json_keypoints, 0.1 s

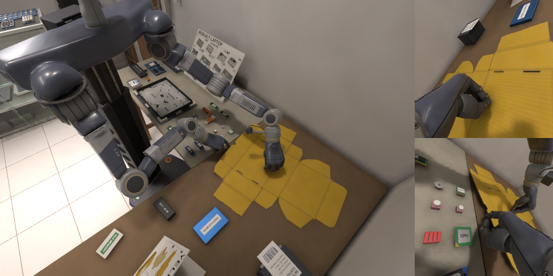R 398 107 8, 9 -2 -100, 83 56 6, 0, tips 33 78 94, 29 111 121, 5 40 64, -10 37 59, -22 37 55. L 644 134 16, 2 -1 -100, -57 82 -2, 0, tips 13 -46 122, 22 -46 124, 5 -49 124, -12 -51 122, -28 -53 109. Base. Camera 647 -389 805, -32 53 -78, 87 50 -2
{"right": {"points": [387.0, 108.8, 128.0, 389.2, 101.2, 7.8, 405.8, 112.3, 9.1], "thumb": [32.5, 78.2, 94.0], "index": [28.7, 110.6, 120.9], "middle": [5.3, 40.4, 64.1], "ring": [-10.1, 37.1, 59.0], "little": [-21.6, 37.4, 54.7]}, "left": {"points": [640.9, 135.6, 135.9, 638.1, 142.5, 15.7, 649.5, 126.1, 16.2], "thumb": [13.1, -45.5, 122.2], "index": [22.2, -46.4, 123.9], "middle": [4.6, -48.9, 124.1], "ring": [-12.3, -50.9, 121.7], "little": [-27.8, -52.8, 108.7]}, "base": [0.0, 0.0, 0.000]}

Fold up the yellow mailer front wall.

{"right": {"points": [398.1, 107.9, 137.5, 400.1, 100.4, 17.4, 416.7, 111.5, 18.6], "thumb": [32.9, 77.4, 94.0], "index": [29.2, 110.4, 120.9], "middle": [5.3, 40.4, 64.0], "ring": [-10.2, 37.3, 58.7], "little": [-21.3, 37.4, 54.7]}, "left": {"points": [637.0, 134.6, 116.4, 631.3, 142.5, -3.6, 642.6, 126.0, -3.6], "thumb": [18.7, -70.6, 109.5], "index": [19.8, -34.4, 117.6], "middle": [4.4, -41.8, 120.6], "ring": [-12.2, -51.4, 121.7]}, "base": [0.0, 0.1, 0.000]}
